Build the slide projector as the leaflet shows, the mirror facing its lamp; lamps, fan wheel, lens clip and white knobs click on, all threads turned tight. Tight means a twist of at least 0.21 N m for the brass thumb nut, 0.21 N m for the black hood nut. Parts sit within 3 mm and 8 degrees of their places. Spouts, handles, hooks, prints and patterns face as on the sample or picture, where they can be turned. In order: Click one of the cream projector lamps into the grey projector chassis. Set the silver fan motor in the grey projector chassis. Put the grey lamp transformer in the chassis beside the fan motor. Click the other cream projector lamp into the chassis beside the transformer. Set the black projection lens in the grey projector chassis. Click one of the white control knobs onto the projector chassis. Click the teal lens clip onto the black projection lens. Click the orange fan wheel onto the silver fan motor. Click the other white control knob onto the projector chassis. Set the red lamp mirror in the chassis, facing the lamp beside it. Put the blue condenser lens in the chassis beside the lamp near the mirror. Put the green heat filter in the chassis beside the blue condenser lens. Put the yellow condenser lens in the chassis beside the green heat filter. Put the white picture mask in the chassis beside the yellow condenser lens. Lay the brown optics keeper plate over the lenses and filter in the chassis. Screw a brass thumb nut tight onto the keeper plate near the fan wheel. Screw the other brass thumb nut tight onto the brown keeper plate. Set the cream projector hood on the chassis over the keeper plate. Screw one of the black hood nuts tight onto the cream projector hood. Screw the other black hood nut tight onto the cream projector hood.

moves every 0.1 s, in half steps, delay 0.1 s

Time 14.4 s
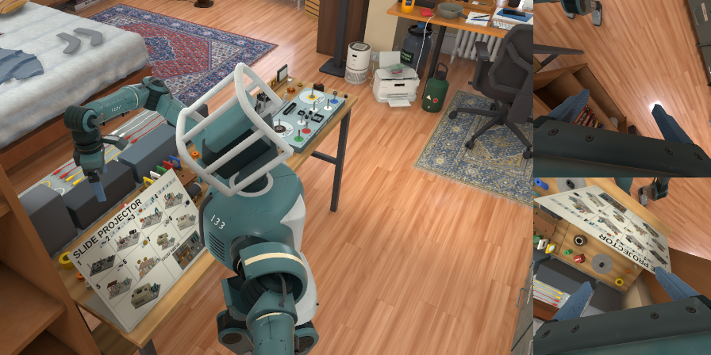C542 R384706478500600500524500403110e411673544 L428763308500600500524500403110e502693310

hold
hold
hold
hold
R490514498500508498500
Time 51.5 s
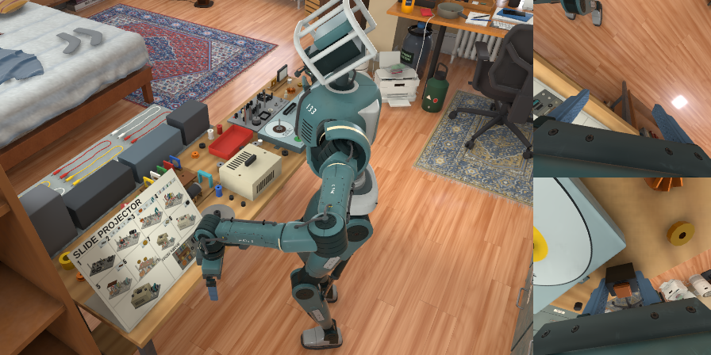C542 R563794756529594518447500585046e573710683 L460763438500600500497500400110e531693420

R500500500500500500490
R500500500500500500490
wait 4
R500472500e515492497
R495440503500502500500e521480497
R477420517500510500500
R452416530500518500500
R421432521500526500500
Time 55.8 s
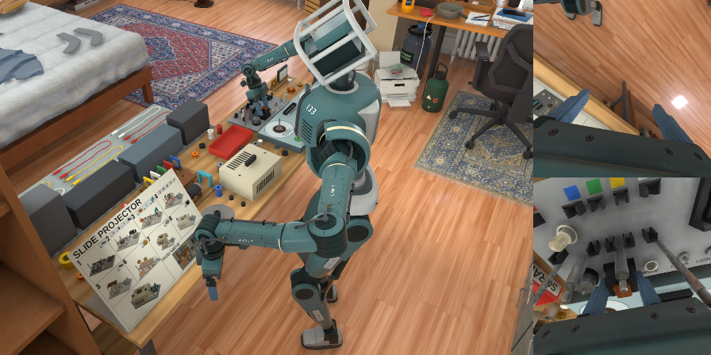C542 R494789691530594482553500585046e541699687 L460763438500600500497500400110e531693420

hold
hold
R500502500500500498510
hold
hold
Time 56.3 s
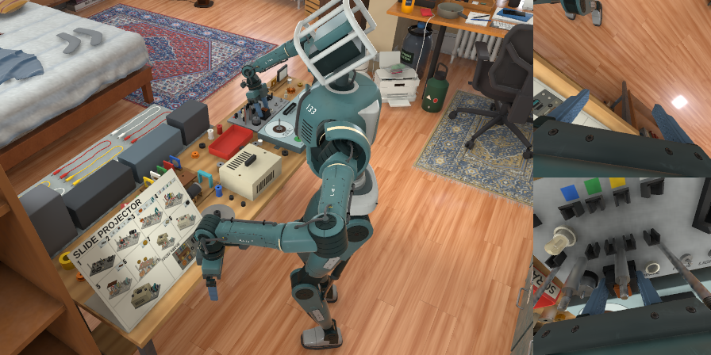C542 R494790691530594482553500585056e540699687 L460763438500600500497500400110e531693420

hold
R500498500
R500478500
R501454502
R509434514501502504500
R518426529503504507478
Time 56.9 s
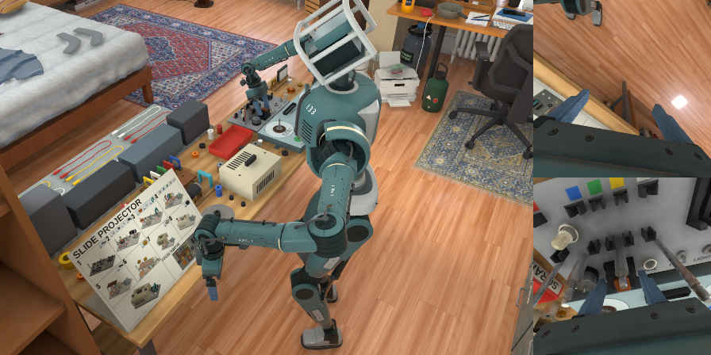C542 R494784691530594482552500585056e545698688 L460763438500600500497500400110e531693420

R530430548504504507500
R538440564506504510500
R544448574507506512500
R546452576509506512500
R545454578509506512500
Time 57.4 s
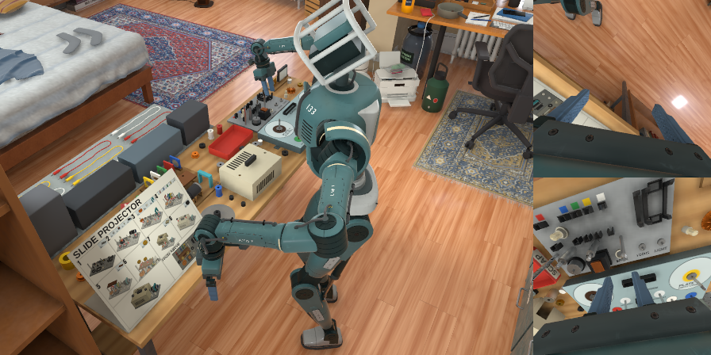C542 R503767707520597486556501583034e562700687 L460763438500600500497500400110e531693420

R545456578509506512500
R543460578509506512500
R545460578511506513500
R545460578512506511500
R546464576510506511500e511504496
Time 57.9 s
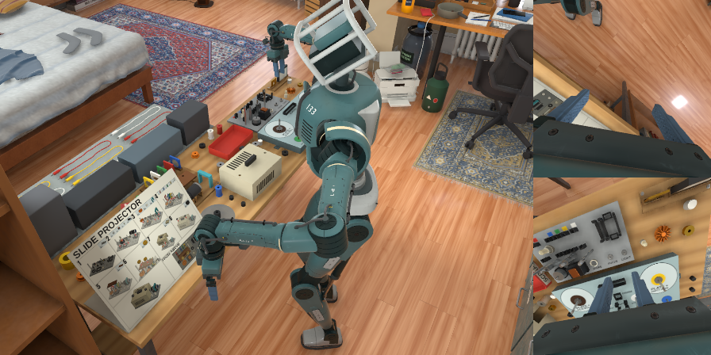C542 R513756726508599493560501580034e570701686 L460763438500600500497500400110e531693420

R535478560508506510500e507508497
R525494543506504508500
R511500523
hold
hold
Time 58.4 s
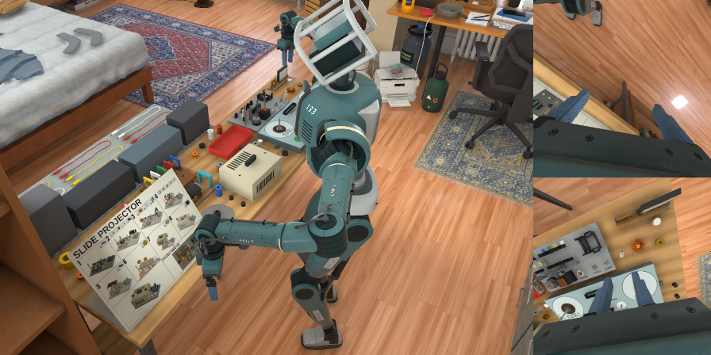C542 R521751741500600499564501577034e571702685 L460763438500600500497500400110e531693420

hold
R500524500502494500500
R499552498502488500500
R499576498500484500500
R497590497500484500500
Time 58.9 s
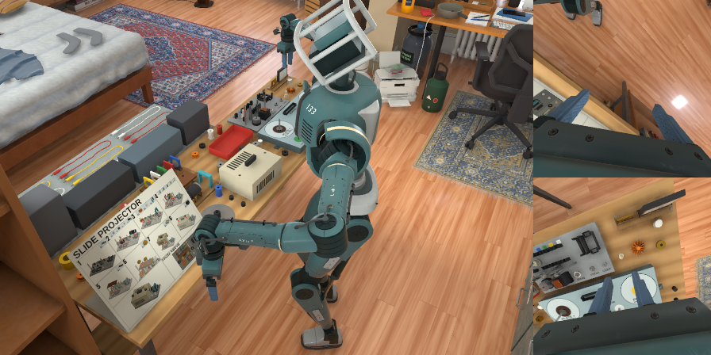C542 R521758740500600500559500581034e572702685 L460763438500600500497500400110e531693420

R498596500502488500500e486510505
R500592500502494500500e485512503
R500576500
R498554500500498500500
R500528500
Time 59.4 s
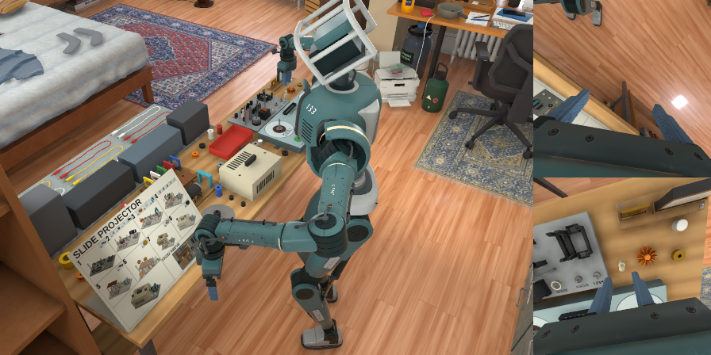C542 R521781740500600500553500585034e567703686 L460763438500600500497500400110e531693420

hold
R500500500
hold
R500502500
R500514500
R500530500500500502500
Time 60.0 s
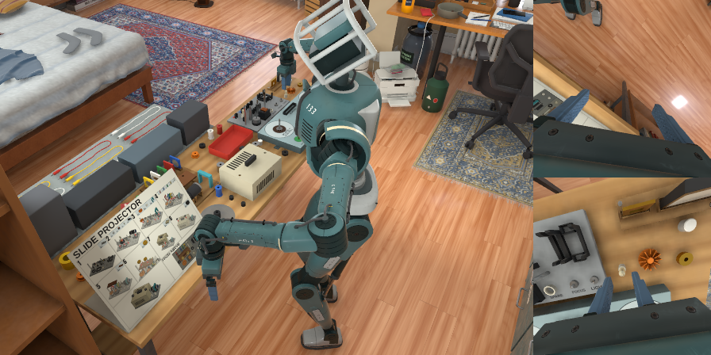C542 R521784740500600500552500585034e566703686 L460763438500600500497500400110e531693420

R498540500
R498542501e468486505
R500538502e464482504
R502532500e468490505
R500518500e482496500
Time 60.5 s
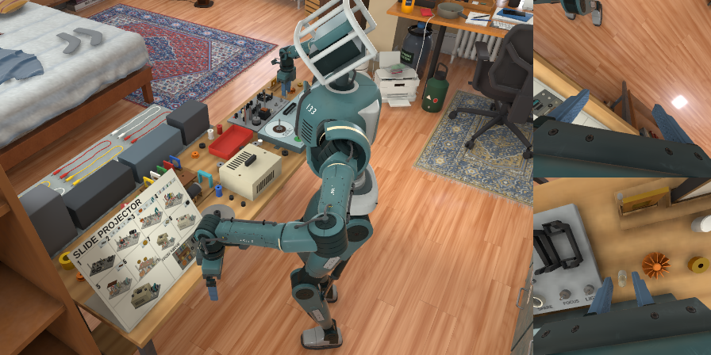C542 R521794740500600500552501585034e558701688 L460763438500600500497500400110e531693420

hold
hold
R502500500500500500466
hold
hold
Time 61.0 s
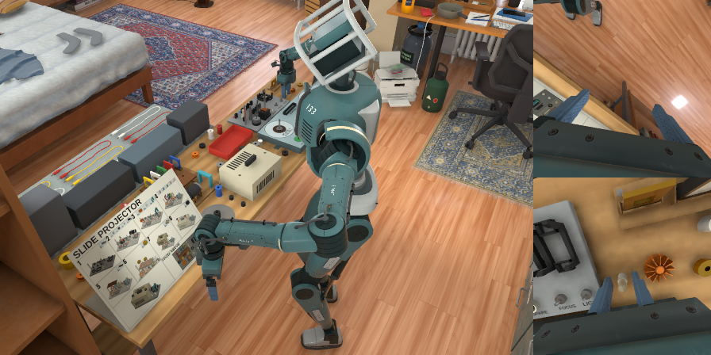C542 R521796740499600500552501585029e557701688 L460763438500600500497500400110e531693420

R500500500
hold
hold
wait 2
R500474500e520494501
R497446495e542492497
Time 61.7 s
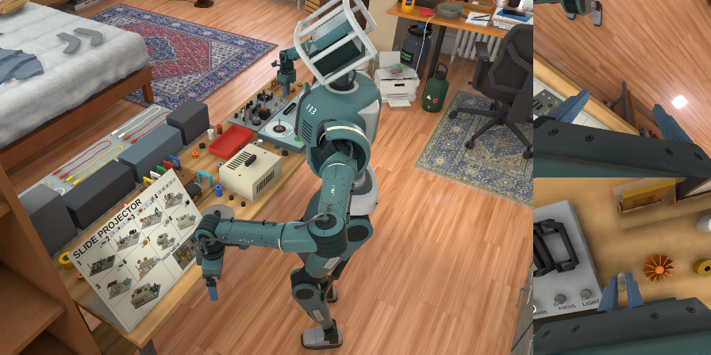C542 R521796740499600499552501585015e558700688 L460763438500600500497500400110e531693420

R491426477
R477422458
R464440436
R455472418
R450496406
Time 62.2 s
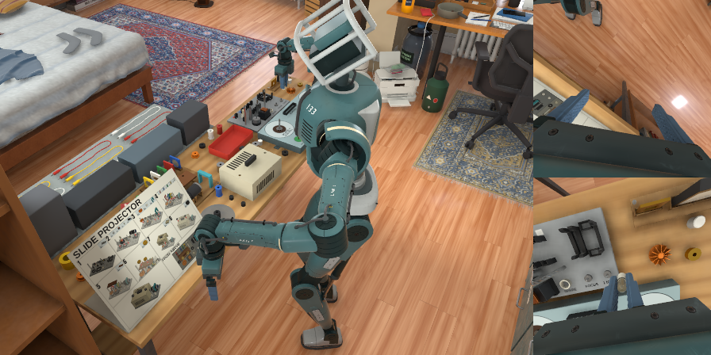C542 R515779730499600500552500585015e571698685 L460763438500600500497500400110e531693420

R446510403e500502498
R449522408500502500500
R452532415
R467540437
R480540462
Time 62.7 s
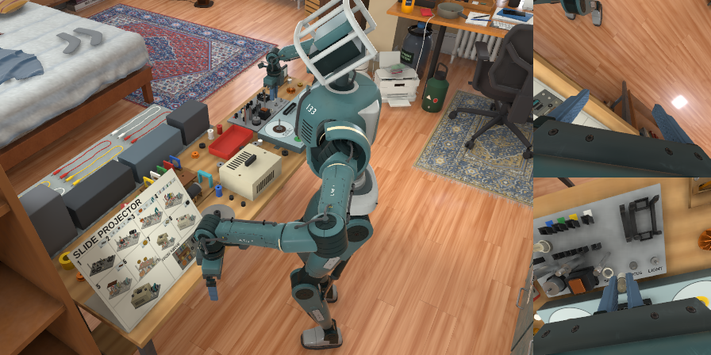C542 R503783705500600501553500585015e568697686 L460763438500600500497500400110e531693420

R491526486
hold
R500500500
hold
R500502500
R500506500
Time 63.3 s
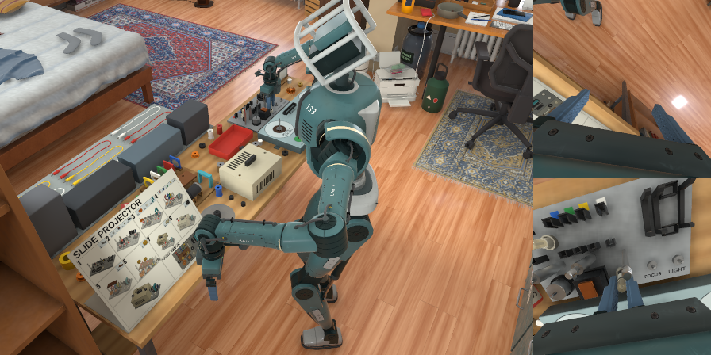C542 R501788702500600500553500585015e566698687 L460763438500600500497500400110e531693420

R500510500
R502510500
R502510500
R500512500
R498512500
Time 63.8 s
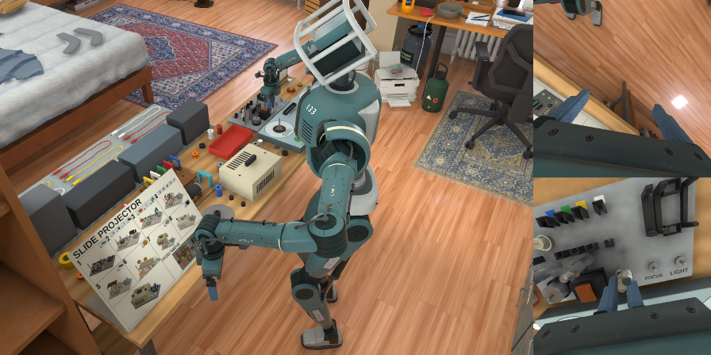C542 R501790702500600500553500585015e564698687 L460763438500600500497500400110e531693420

R500512500
R500512500
R500516500
R502520500
R502526500498500500500
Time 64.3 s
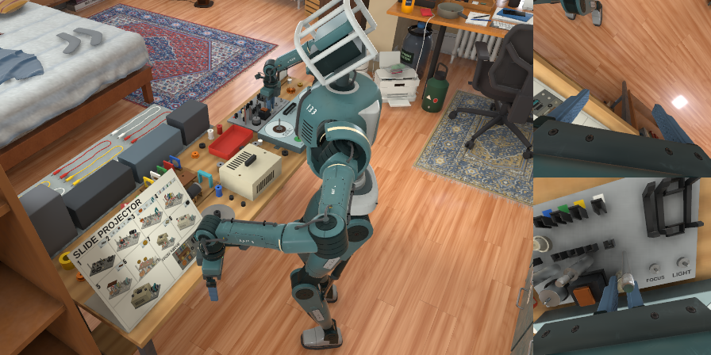C542 R501792702499600501553500585015e563698687 L461763438500600500497500400110e531693420

R502530500
R502530500
hold
R502530499
hold
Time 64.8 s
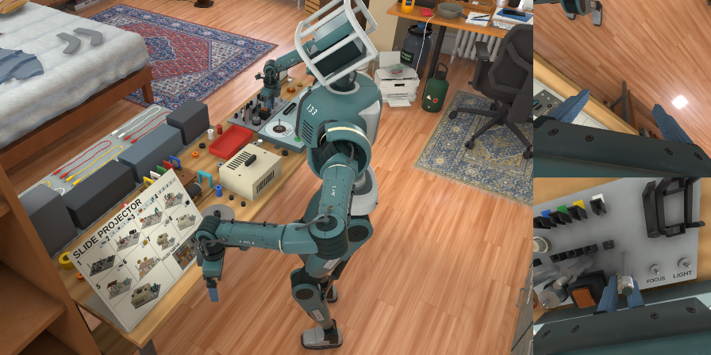C542 R501792702499600501554500584015e563698687 L461764438500600501497501400110e531693420

hold
R500514500
R500500500500500500500
R500496500
hold
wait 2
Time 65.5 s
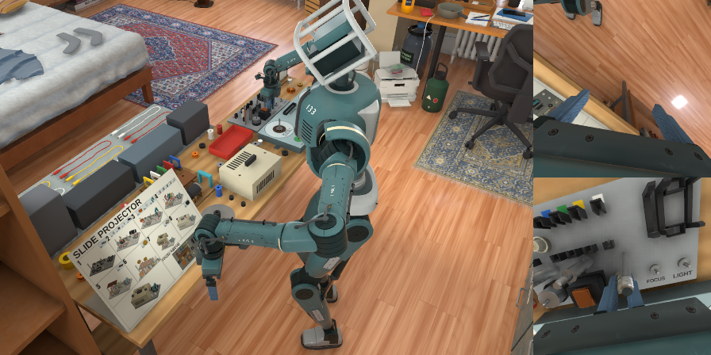C542 R501792702499600500553500584015e564698687 L460763438500600500497500400110e531693420

R500500500
hold
hold
hold
R500500500500500500510
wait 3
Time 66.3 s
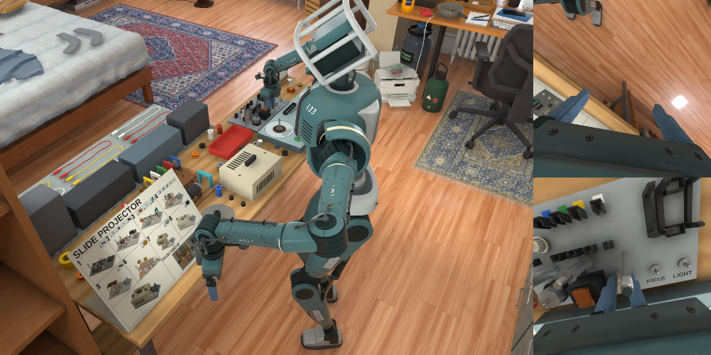C542 R501792702499600500554500584025e564697687 L460763438500600500497500400110e531693420

R500498500
R500476500
R500448498
R492432482500494500500
R478426460500488500537
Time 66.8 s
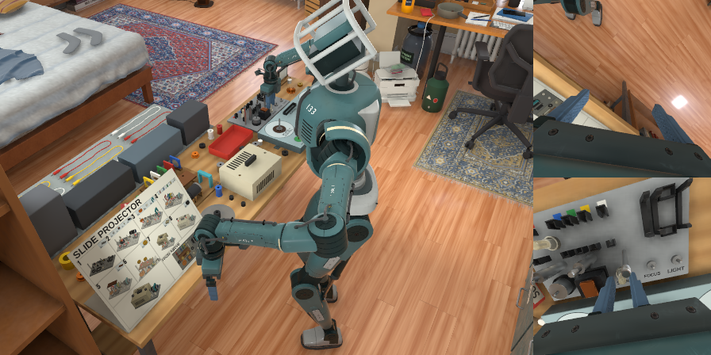C542 R500783701499600500552500585025e568697686 L460763438500600500497500400110e531693420

R464442436500480500500
R454464415500474500500
R448482406498470500500
R446490405498470500500
R446496403500470500500
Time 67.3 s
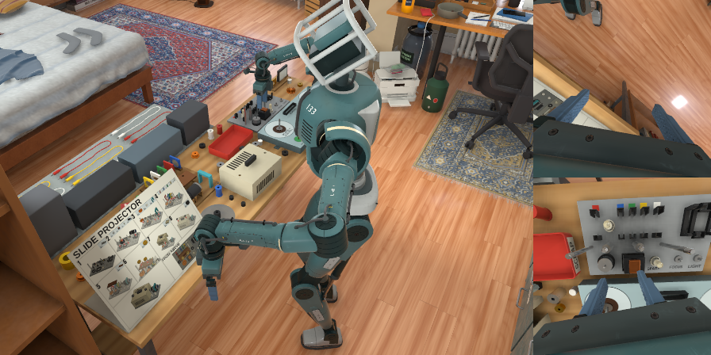C542 R489773680499600500531500595061e561697687 L460763438500600500497500400110e531693420

R447498401500470500500
R449498402500468500500
R446498403498468500500
R446498403498470500500
R448500404500470500500e404504488
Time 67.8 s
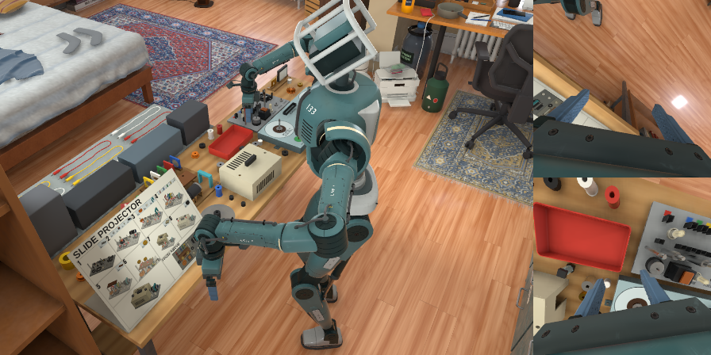C542 R477773656499600500505500600062e545698688 L460763438500600500497500400110e531693420

R447498401500470500500e400502479
R446496403500470500500e402500473
R448498404498470500500
R448498406500470500500
R446498403500470500500
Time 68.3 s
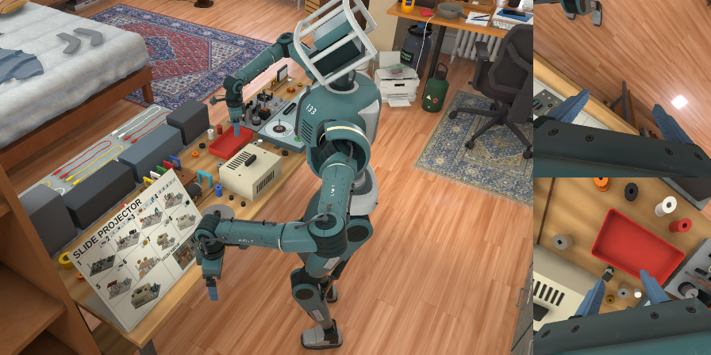C542 R462772627500600500474500597062e514700679 L460763438500600500497500400110e531693420

R447498401500470500500
R448498404498470500500e416502437
R449498402498468501500e420502430
R446498403500468502500e424502423
R448498404500470500500e432504421
